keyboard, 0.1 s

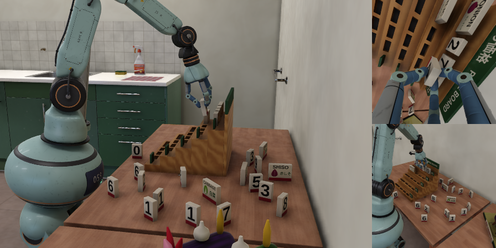R 71 267 1432, 31 95 4, 93 -29 -22, 19, tips 0 -22 147, 14 8 146, -12 7 146. Base. Camera 1333, 0 24 97, 100 0 0

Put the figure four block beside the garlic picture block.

> d1 f8 w18 e1 x15
